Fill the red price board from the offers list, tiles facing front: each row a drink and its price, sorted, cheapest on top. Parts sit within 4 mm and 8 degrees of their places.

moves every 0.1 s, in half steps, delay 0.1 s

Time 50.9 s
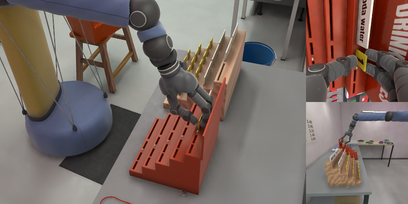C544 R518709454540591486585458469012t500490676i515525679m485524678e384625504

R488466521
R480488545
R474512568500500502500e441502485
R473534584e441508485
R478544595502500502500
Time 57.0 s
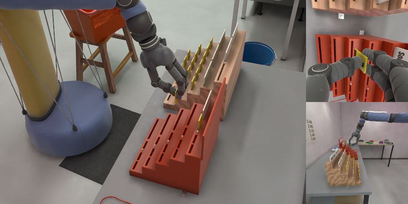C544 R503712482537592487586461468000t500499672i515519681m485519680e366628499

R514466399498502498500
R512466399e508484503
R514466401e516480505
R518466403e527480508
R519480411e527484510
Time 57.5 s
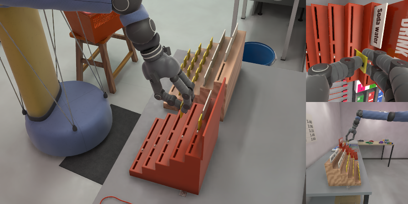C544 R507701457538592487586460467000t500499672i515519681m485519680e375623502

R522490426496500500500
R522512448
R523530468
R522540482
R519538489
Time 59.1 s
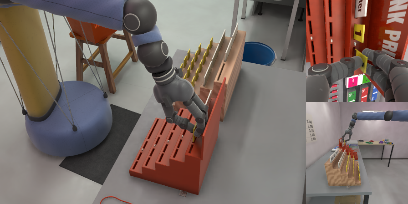C544 R514708442538591486586459469000t500499672i515519681m485519680e387625505

R502516498
R502516498
R502516498
R502518498
R502518498
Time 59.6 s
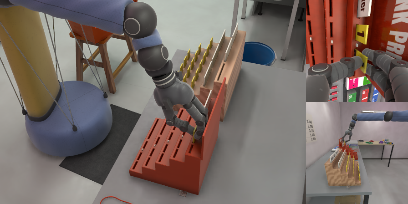C544 R514711442538591486586459469000t500499672i515519681m485519680e387627505

R502516498
hold
hold
hold
Rt500493504i500503500m500506500
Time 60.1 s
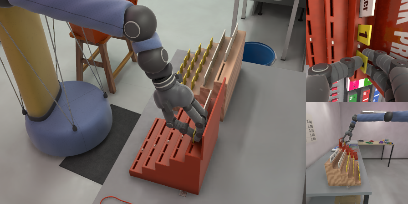C544 R514712442538591486586459469000t500499672i515519681m485519680e387627504

Rt500487506i500505500m500507500
Rt500484507i500505500
Rt500491503
Rt500501499i500500499m500500499
Rt500506497m500500498
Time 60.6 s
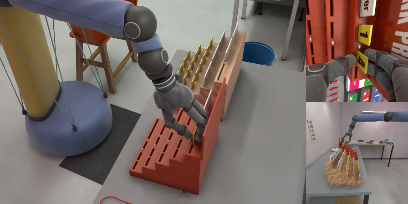C544 R514713442538591486586459469017t500485678i515525681m485524680e387627504

hold
Rt500503499
Rm500500501
Rm500499502
Rm500498502
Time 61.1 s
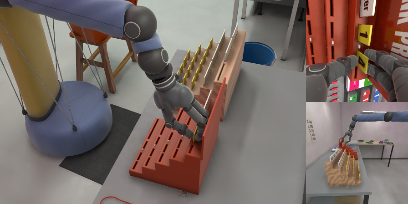C544 R514713442538591486586459469010t500491676i515523680m485524679e387627504

Rm500499501
Ri500501499m500501499
R502502498t500499500
R502496498i500501499
R502482498m500501499
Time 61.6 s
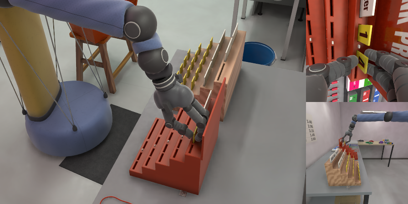C544 R514712442538591486586459469010t500491676i515524679m485523679e387627504

R502466498e484474499
R500458506e478474496
R495456518m500501500e468476493
R491474539500500502500e455490488
R491492565e443498485
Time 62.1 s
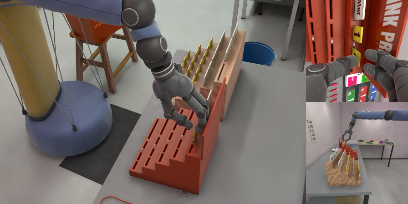C544 R513702444538591486586459469011t500490676i515524678m485524678e383622504

R493512586
R500524600
R506532607
R510532607502500502500e475508492
R508532607e480504494
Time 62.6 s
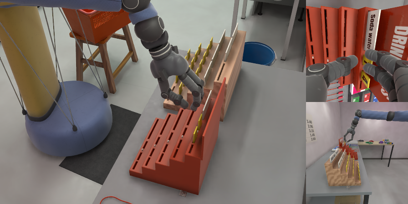C544 R512706469538591485586459470011t500490676i515524678m485524678e375625501

R510530607e486500497
R510534607e490506497
R510530605504500500500e500502500
R510532607e504502500
R510532607e506502500
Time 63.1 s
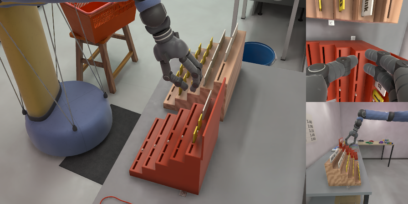C544 R514713498537592485586460469011t500490676i515524678m485524678e377625502

R508532607502500502500e514500503
R508532607e520498506
R510530607e527498508
R510530605e527498508
R510532607e533498511
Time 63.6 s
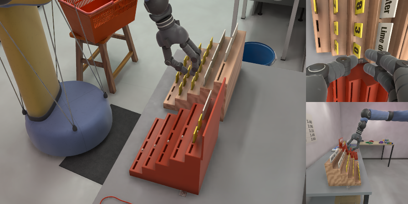C544 R515720526536592485586461468011t500490676i515524678m485524678e386625504

R510532605504500502500e543494515
R514532601e547492518
R518534598e551494520
R522538582
R523540560
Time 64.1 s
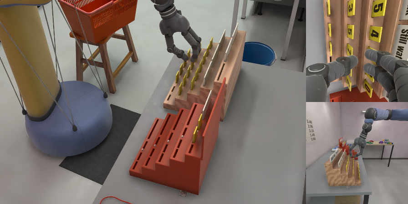C544 R518727554535593486587462468011t500490676i515524678m485524678e401624510

R517548535
R511550515
R504550500
R502544496e498510498
R502534498
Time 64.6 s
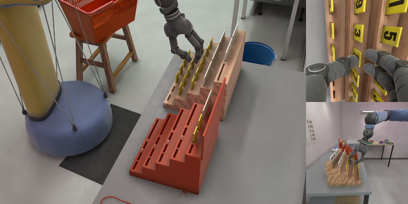C544 R521738561535593487587463468011t500490676i515524678m485524678e407629513

R502520500
R500512498
hold
hold
Rt500510494i500494501m500495501
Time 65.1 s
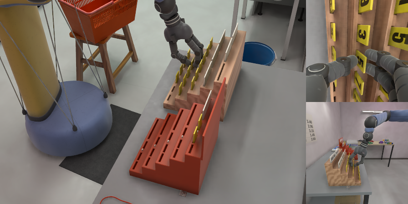C544 R521742561535593487587462468011t500490676i515524678m485524678e408629513

hold
Ri500493500m500494500
Rt500504498i500492499m500492499
Rt500504498i500491498m500492499
Rt500505498m500492499
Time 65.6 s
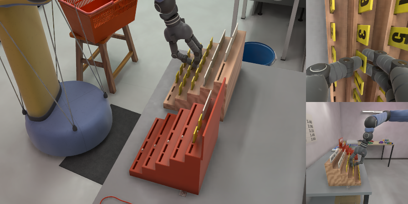C544 R521742561535593487587462468000t500498671i515518680m485519680e408629513

Rt500506498m500491498
Rt500508498m500489497
Rt500509497m500488496
Rt500510496
hold
